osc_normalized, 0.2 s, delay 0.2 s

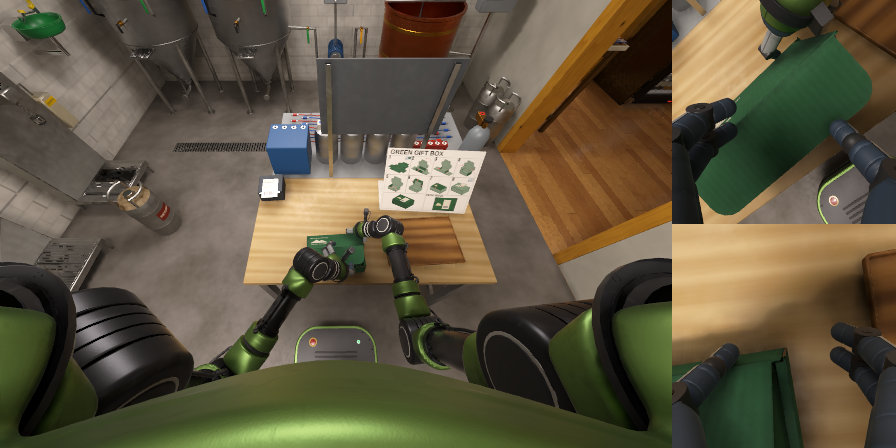R 557 -115 75, 41 0 -91, -2 -100 0, 79, tips 0 -48 146, 12 48 146, -12 48 146. L 401 -21 189, 64 -15 -75, -60 -71 -37, 80, tips 0 49 146, 12 -48 146, -12 -48 147. Base. Camera 99 -1 947, 50 0 -87, -1 -100 0

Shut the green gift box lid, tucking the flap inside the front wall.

[0.000, 0.000, 0.000, 0.000, 0.000, 0.000, -0.28, 0.000, 0.000, 0.000, 0.000, 0.000, 0.000, 0.000, 0.000, 0.000, 0.016, -0.008, -0.004, 0.034, 0.040, -0.058, -0.27, 0.000, 0.000, 0.000, 0.000, 0.000, 0.000, 0.000, 0.000, 0.000, 0.000, 0.000, 0.000]
